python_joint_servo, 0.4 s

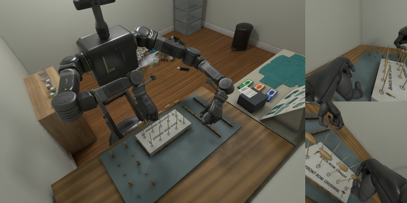R joints 98 24 -95 117 -124 93 -93, 439 -44 170, 0 -16 -99, 100 5 0, 3, tips 17 33 107, 19 58 108, 6 45 63, -10 42 56, -22 42 51. L joints 66 36 -60 54 126 -65 -37, 586 166 118, -26 -59 -76, -72 65 -26, 19, tips 17 -23 106, 17 -71 108, 6 -44 74, -10 -41 66, -21 -39 59. Torso joints 303. Base. Camera 929 -308 878, -59 35 -72, 60 80 -10
right.servo_j([1.702, 0.413, -1.663, 2.037, -2.159, 1.628, -1.616])
right.gripper.move(0.003)
right.move_thumb(0.017, 0.033, 0.107)
right.move_index(0.019, 0.058, 0.108)
right.move_middle(0.006, 0.045, 0.063)
right.move_ring(-0.010, 0.042, 0.056)
right.move_little(-0.022, 0.042, 0.051)
left.servo_j([1.149, 0.631, -1.052, 0.935, 2.207, -1.141, -0.645])
left.gripper.move(0.019)
left.move_thumb(0.017, -0.023, 0.106)
left.move_index(0.017, -0.071, 0.108)
left.move_middle(0.006, -0.044, 0.074)
left.move_ring(-0.010, -0.041, 0.066)
left.move_little(-0.021, -0.039, 0.059)
torso.move(0.303)
base.move(0.000, 0.000, 0.000)

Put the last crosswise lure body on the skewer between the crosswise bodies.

right.servo_j([1.690, 0.410, -1.673, 2.034, -2.174, 1.621, -1.610])
right.gripper.move(0.000)
right.move_thumb(0.019, 0.038, 0.104)
right.move_index(0.020, 0.051, 0.105)
right.move_ring(-0.011, 0.042, 0.057)
left.gripper.move(0.020)
left.move_index(0.018, -0.071, 0.108)
left.move_ring(-0.010, -0.040, 0.065)
